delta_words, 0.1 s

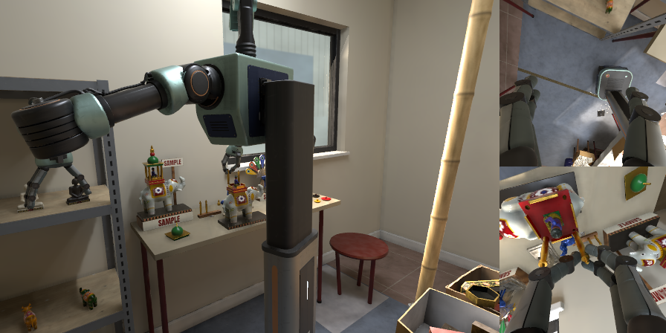R -117 268 1418, -32 93 17, -89 -24 -38, 1, tips 0 -10 146, 12 12 148, -12 5 145. L -558 212 777, 0 100 1, 59 0 81, 126, tips 0 75 145, 12 -74 147, -12 -74 147. Base. Camera 550, 0 17 98, 100 2 0

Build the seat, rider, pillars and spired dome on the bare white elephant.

R right 1 down 3 close 1t500506498i500494498m500501500 L right 0 tipaway 0 B500500500
